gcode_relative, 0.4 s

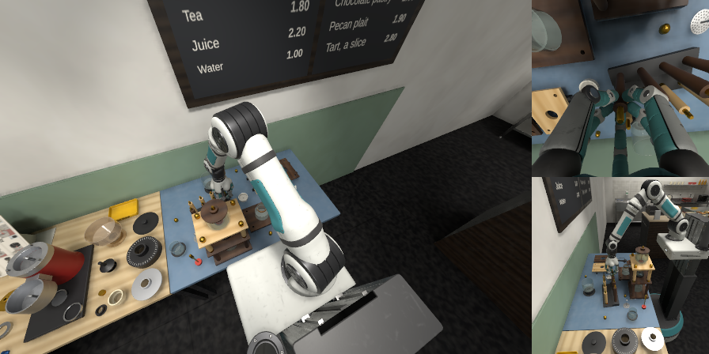R 569 138 158, 0 0 -100, 88 48 0, 20, tips 0 -18 146, 17 -6 146, 11 14 146, -10 14 146, -17 -6 146. Base. Head -25 52. Camera 11 156 972, 56 -26 -79, -42 -91 0

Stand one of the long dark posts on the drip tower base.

G91 G1 X0.3 Y-0.7 Z8.7 A0.0 B0.0 C0.0 S1.0
M100 (thumb) 0.0 14.6 -8.8
M100 (index) -19.5 6.1 -14.3
M100 (middle) -11.8 -16.9 -14.8
M100 (ring) 12.3 -16.5 -14.7
M100 (little) 19.4 6.3 -14.8
